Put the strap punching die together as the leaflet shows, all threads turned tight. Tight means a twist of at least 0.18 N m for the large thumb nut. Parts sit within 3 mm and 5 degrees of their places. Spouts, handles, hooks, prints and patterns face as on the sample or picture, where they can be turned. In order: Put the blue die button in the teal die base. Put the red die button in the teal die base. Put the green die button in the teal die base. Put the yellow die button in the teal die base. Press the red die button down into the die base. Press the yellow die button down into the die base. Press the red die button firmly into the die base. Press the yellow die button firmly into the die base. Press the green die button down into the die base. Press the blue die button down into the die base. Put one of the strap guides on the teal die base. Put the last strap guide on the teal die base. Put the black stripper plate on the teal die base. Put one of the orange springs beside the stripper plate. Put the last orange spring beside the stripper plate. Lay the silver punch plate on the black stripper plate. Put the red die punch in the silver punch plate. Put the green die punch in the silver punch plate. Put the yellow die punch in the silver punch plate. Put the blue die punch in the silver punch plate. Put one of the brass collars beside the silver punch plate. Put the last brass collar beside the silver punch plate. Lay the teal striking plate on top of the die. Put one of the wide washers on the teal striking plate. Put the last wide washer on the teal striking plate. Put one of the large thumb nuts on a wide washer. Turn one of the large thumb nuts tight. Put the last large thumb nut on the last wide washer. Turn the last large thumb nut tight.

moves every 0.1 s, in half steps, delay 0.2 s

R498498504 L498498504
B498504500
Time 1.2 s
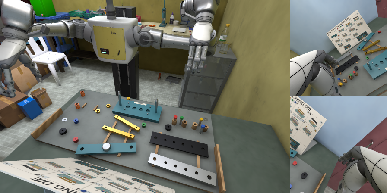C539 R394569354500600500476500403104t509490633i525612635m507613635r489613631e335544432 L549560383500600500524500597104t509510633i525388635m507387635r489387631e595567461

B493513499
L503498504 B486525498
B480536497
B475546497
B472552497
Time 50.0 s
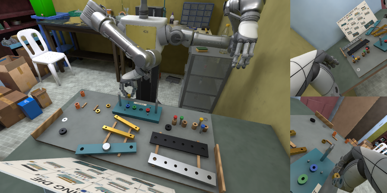C539 R481613395500600500401500512012t516536634i526563636m507565636r489545563e442527434 L598560394500600500526500596104t509510633i525388635m507387635r489387631e646567470

R519492478498462499500t500510497r499501499
R519492478498462499500t500511497i499495498m500493497
R518492480498464499500t500513496i498494498
R516492479498464499500t501514495m500492496
R517492477498464499500t500514496
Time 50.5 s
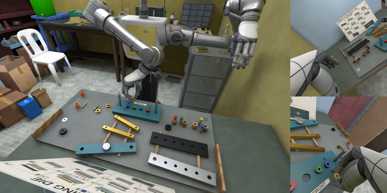C539 R486611389500600501403500478012t516536634i526563635m507565636r489546561e445525435 L598560394500600500526500596104t509510633i525388635m507387635r489387631e645567470

R517492477500462500500t500513496i499494498m499493497
R519492478500462500500t500514496i499493498m499492497
R519492478498464499500t500514496
R516492479498464499500t500514496
R516492479498464499500t500514496
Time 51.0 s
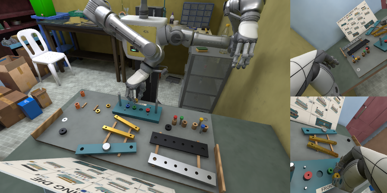C539 R492610382499600501416500446012t516536634i526563636m507564635r488546561e446523436 L598560394500600500526500596104t509510633i525388635m507387635r489387631e645567470

R516492479498464499500t500514496
R516498481498466499500t500514496
R514506484498472499500t500514496
R508522488498482499500t500514495
R504530495501490498500t499512496i499495498m500494497
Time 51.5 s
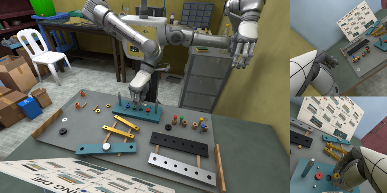C539 R497609376499600500438499422012t516536634i526563636m507564636r488546561e444522436 L598560394500600500526500596104t509510633i525388635m507387635r489387631e645567470

R499522502t499510497i499496498m500495498
R498506504498500499500t499510497
R498498504t499510497
Rt499510497
Rt499510498
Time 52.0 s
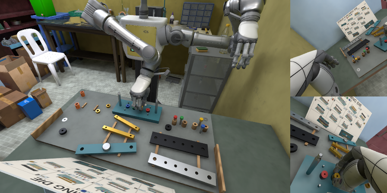C539 R498614375500600500443500418012t516536634i526563635m507565636r488546561e443526435 L598560394500600500526500596104t509510633i525388635m507387635r489387631e646567470

R499500502t499510498
R499504502t499510497
R498504504t499510497
R498502504t499510497
R498502504t498510497
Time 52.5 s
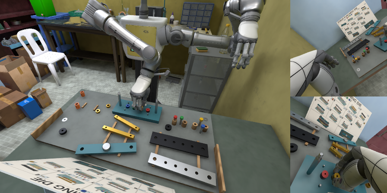C539 R498615375500600500443500418012t516536635i526563635m507565636r488546561e444526435 L598560394500600500526500596104t509510633i525388635m507387635r489387631e645567470

R499502502t498510497
R499502502t498510497
R499502502t498510497
R498502504t498510497
Rt498511497m500494498
Rt498512496i499495498m500493497
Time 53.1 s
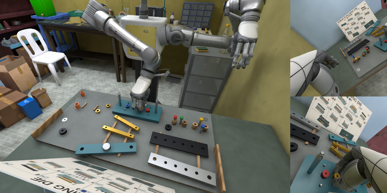C539 R498616375500600500443499418012t516536634i526563635m507565636r488546561e444527435 L598560394500600500526500596104t509510633i525388635m507387635r489387631e645567470

Rt498513495i499494498
Rt498514495
R498502504t498514495
Rt499517494i499492497m499491496
R498502504t500526490i498488496m499487494
R498504504t500529488i497486495m499485493
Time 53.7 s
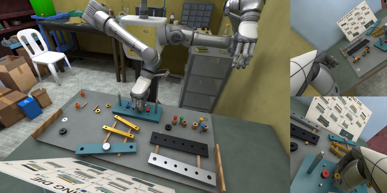C539 R498616375500600500443499418011t516536634i526563635m507564635r488546561e444527435 L598560394500600500526500596104t509510633i525388635m507387635r489387631e645567470

R498508504t500529488e510506498
R498514504t500529488e510508498
R498518504t500529488
R499518502t500529488m499485493
R499518502t500529488
Rt503529487
